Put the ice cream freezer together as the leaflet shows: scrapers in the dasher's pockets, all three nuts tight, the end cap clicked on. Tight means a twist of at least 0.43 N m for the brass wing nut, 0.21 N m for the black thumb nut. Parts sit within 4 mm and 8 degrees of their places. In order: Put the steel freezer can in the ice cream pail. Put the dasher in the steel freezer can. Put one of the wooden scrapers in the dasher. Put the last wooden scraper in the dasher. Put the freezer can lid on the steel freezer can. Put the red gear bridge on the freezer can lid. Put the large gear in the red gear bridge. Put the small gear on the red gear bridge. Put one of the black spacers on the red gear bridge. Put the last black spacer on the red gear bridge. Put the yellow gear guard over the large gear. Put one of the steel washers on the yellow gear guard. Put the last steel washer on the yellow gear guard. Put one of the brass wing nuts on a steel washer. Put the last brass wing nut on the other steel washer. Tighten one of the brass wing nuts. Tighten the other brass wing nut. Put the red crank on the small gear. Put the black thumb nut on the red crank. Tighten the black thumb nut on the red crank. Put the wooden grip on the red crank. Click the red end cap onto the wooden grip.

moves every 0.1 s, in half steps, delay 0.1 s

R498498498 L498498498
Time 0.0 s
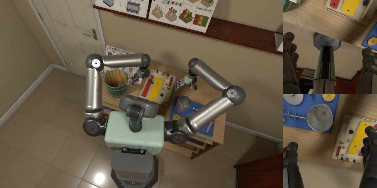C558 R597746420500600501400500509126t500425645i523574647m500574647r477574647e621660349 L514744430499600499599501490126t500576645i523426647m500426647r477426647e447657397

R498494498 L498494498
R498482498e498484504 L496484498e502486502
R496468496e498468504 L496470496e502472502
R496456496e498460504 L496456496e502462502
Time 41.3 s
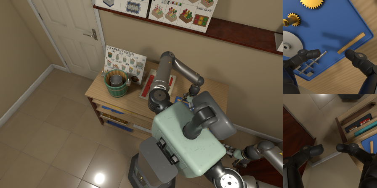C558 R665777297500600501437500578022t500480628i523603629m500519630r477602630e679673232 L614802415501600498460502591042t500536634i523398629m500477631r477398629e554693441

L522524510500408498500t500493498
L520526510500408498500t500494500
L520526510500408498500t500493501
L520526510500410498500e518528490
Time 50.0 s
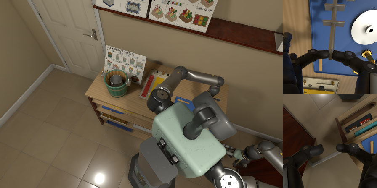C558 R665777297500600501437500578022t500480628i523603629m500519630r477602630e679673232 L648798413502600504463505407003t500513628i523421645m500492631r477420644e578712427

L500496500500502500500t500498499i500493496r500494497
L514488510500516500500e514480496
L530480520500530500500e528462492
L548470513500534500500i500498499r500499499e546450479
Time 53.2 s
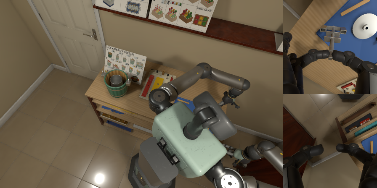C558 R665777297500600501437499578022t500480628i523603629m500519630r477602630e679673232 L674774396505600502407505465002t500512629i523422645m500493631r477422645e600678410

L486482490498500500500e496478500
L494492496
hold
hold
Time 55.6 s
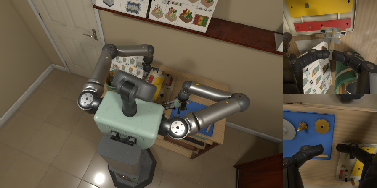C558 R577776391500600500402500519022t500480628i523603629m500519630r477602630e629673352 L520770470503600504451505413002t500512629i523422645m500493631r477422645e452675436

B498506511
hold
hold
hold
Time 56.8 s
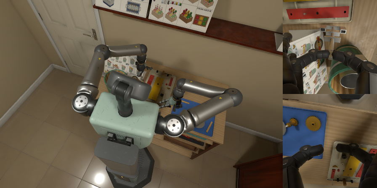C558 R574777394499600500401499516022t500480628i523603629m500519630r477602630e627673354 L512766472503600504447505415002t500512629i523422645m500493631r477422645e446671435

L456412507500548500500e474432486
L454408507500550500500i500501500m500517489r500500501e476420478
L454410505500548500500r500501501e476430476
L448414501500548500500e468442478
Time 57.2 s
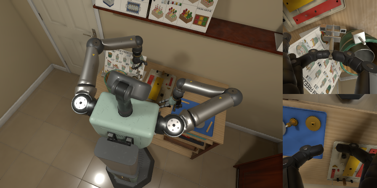C558 R573776394500600500401500516022t500480628i523603629m500519630r477602630e627673354 L503747474504600503420505440001t500512629i523422645m500493631r477421645e438655431

L440418499500550502500e462448476
L426430495500550502500e454452477
L414446491500550500500e442460475
L406476487500548500500
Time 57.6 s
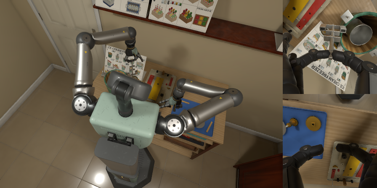C558 R574777394499600500401499516022t500480628i523603629m500519630r477602630e627673354 L489731474505600501404505474001t500512629i523422645m500493631r477422645e425644425

L402502485500550502500
L406526487500550502500
L412542489500548502500
L422552489500546502500
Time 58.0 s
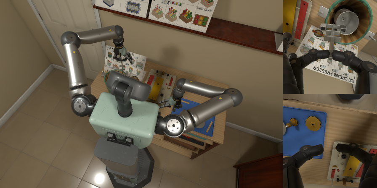C558 R573776394500600500401500516022t500480628i523603629m500519630r477602630e627673354 L469733471505600500401505511001t500512629i523422645m500493631r477422645e408645422

L434548493500542502500
L456534495500528500500
L478518494500514500500
L492506496500506500500
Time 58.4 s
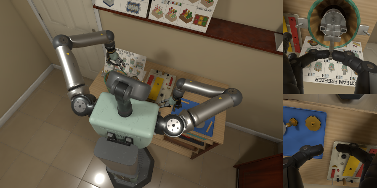C558 R573776394500600500401500516022t500480628i523603629m500519630r477602630e627673354 L456743470504600498407505537001t500512629i523422645m500493631r477422645e401648421

hold
hold
hold
hold
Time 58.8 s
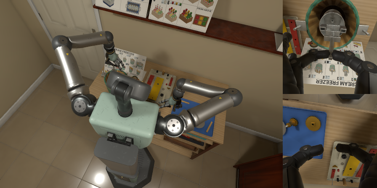C558 R573776394500600500401500516022t500480628i523603629m500519630r477602630e627673354 L456743470504600498408505538001t500512629i523422645m500493631r477422645e401648421

hold
hold
L502498498
hold
hold
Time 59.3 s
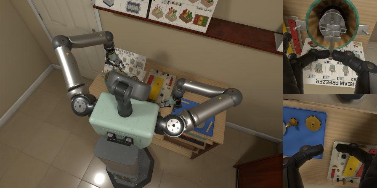C558 R573776394500600500401500516022t500480628i523603629m500519630r477602630e627673354 L456743470504600498408505538001t500512629i523422645m500493631r477422645e401648421

hold
L500524492506498496500e482532508
L500552488510496494500e464554510
L496568492e474566518
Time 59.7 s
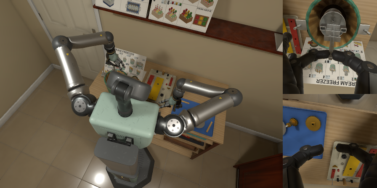C558 R574777394500600500401499516022t500480628i523603629m500519630r477602630e627674354 L457747469506600501407505538001t500512629i523422645m500493631r477422645e397654422

L498570498
L498576498
L502574498
L500570496e502550516
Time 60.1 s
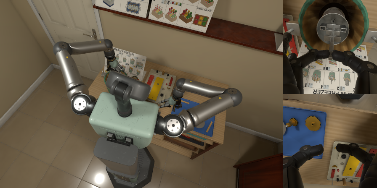C558 R573776394500600500401500516022t500480628i523603629m500519630r477602630e627673354 L457764469507600502407506537001t500512629i523422645m500493631r477422645e397665426

L498566496e498554514
L498540496
L498512498
hold
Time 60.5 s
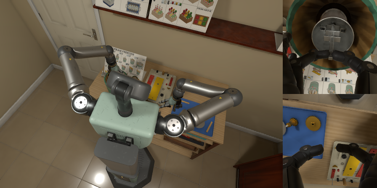C558 R573776394500600500401500516022t500480628i523603629m500519630r477602630e627673354 L457776469507600502407506537001t500512629i523422645m500493631r477422645e396672428

hold
hold
hold
L500500498
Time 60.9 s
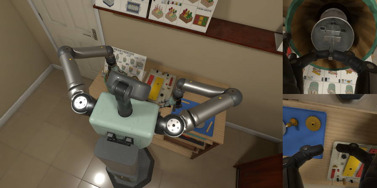C558 R573776394500600500401500516022t500480628i523603629m500519630r477602630e627673354 L457775469507600503407506537001t500512629i523422645m500493631r477422645e396672428

L502504498
L502506496
L502508496
L500508496
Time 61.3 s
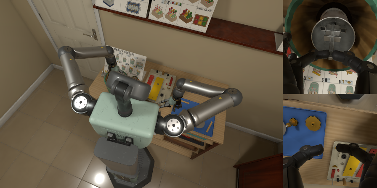C558 R573776394500600500401500516022t500480628i523603629m500519630r477602630e627673354 L457777469507600503407506537001t500512629i523422645m500493631r477422645e397673428

L500508498
L498498498
hold
hold
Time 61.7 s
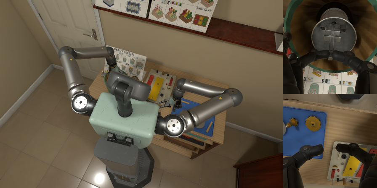C558 R573776394500600500401500516022t500480628i523603629m500519630r477602630e627673354 L457777469507600503407506537001t500512629i523422645m500493631r477422645e397673428

hold
hold
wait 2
L498494496
hold
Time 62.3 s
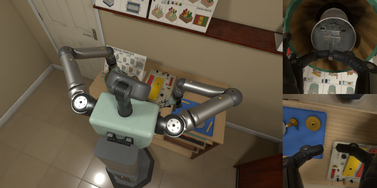C558 R573776394500600500401500516022t500480628i523603629m500519630r477602630e627673354 L457777469507600503407506537001t500512629i523422645m500493631r477422645e397673428

L498496498
L498500498
L498506498
L500510498
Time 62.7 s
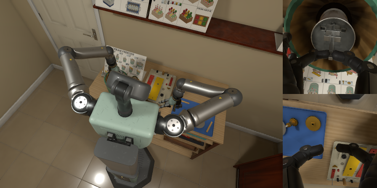C558 R573776394500600500401500516022t500480628i523603629m500519630r477602630e627673354 L457777469507600503407506537001t500512629i523422645m500493631r477422645e397673428

L500498496
L498496496
hold
hold
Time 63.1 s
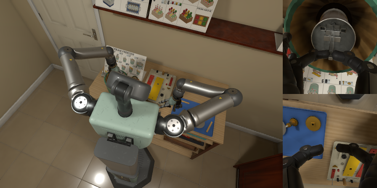C558 R573777394500600500401500516022t500480628i523603629m500519630r477602630e627673354 L457777469507600503407506537001t500512629i523422645m500493631r477422645e397673428

hold
hold
hold
L498496498
L498494500
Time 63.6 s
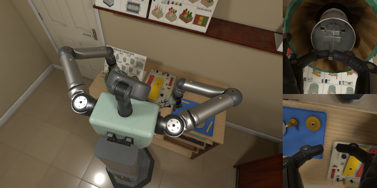C558 R573776394500600500401500516022t500480628i523603629m500519630r477602630e627673354 L457777469507600503407506537001t500512629i523422645m500493631r477422645e397673428

hold
L498500498
L498504498
L500508498
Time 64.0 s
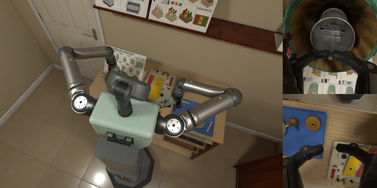C558 R573776394500600500401500516022t500480628i523603629m500519630r477602630e627673354 L457777469507600503407506537001t500512629i523422645m500493631r477422645e397673428

L500498496
hold
hold
hold
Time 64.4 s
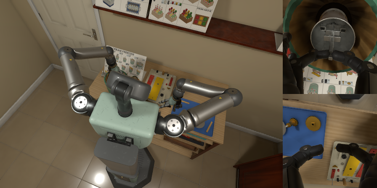C558 R573776394500600500401500516022t500480628i523603629m500519630r477602630e627673354 L457777469507600503407506537001t500512629i523422645m500493631r477422645e397673428

L498498498
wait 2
L500496498
L500494500
hold
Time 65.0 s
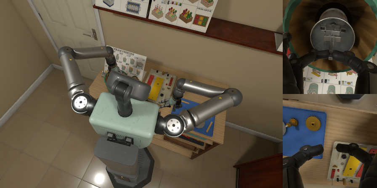C558 R573776394500600500401500516022t500480628i523603629m500519630r477602630e627673354 L457777469507600503407506537001t500512629i523422645m500493631r477422645e397673428

L500500498
L500504498
L500508498
L500510498
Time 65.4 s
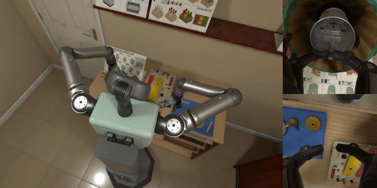C558 R573776394500600500401500516022t500480628i523603629m500519630r477602630e627673354 L457778470507600503407506537001t500512629i523422645m500493631r477422645e397674428

L500510498
L498508496
L498508496
L498508498
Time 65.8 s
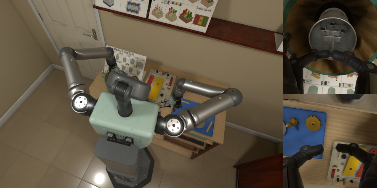C558 R573776394500600500401500516022t500480628i523603629m500519630r477602630e627673354 L457781469507600503407506537001t500512629i523422645m500493631r477422645e397675429

L500508498
L500508498
L498496498
L498496498
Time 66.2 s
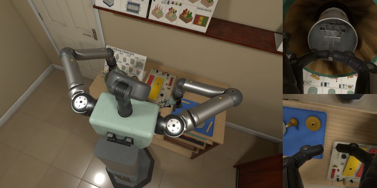C558 R573776394500600501401500516022t500480628i523603629m500519630r477602630e627673354 L457781469507600503407506537001t500512629i523422645m500493631r477422645e397676429

hold
hold
hold
hold
L498498494
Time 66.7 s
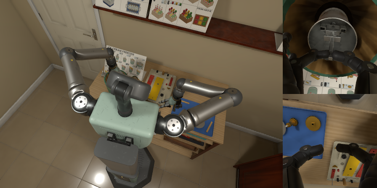C558 R573776394500600500401500516022t500480628i523603629m500519630r477602630e627673354 L457781470507600503407506537001t500512629i523422645m500493631r477422645e397676429

L496498494t500492496m500513492
Lt500497499m500505498
L498498496t500501500m500500501
Lm500499500
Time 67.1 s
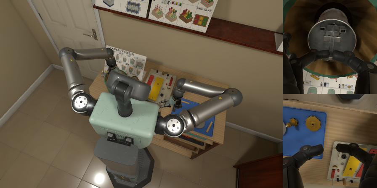C558 R573776394500600500401500516022t500480628i523603629m500519630r477602630e627673354 L456781469507600503407506537002t500512629i523422645m500493631r477422645e397676428

Lt500501499
Lt500501499m500499499
Lt500503499i500498499m500497499r500498499
Lt500507500i500491496m500491499r500491495
Lt500509500i500484491m500490499r500486492
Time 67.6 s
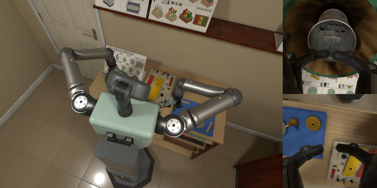C558 R573776394500600500401500516022t500480628i523603629m500519630r477602630e627673354 L456781469507600503407506537010t500516629i523420644m500489631r477420644e397676428

Lt500505501m500493500r500484490
Lt500502500i500487491r500487491
Lt500499500i500491494r500490493
Li500493495r500493495
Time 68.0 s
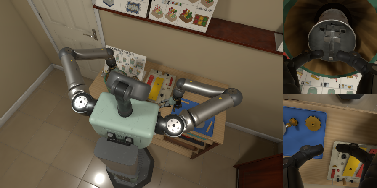C558 R573776394500600500401500516022t500480628i523603629m500519630r477602630e627673354 L456781469507600503407506537021t500521629i523403634m500482631r477404634e397676428

Li500495496r500495496
Li500496497r500496497
hold
hold
L500470498
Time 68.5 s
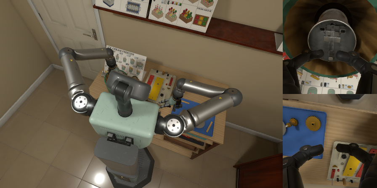C558 R573776394500600500401500516022t500480628i523603629m500519630r477602630e627673354 L456781469507600503407506537021t500520629i523397629m500482631r477397629e397676428

L500448498
L498460496
L498486496
hold
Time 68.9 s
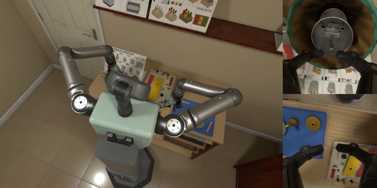C558 R573776394500600500401500516022t500480628i523603629m500519630r477602630e627673354 L456774469507600503407506537021t500520629i523397629m500482631r477397629e395673427

hold
hold
L500498498
hold
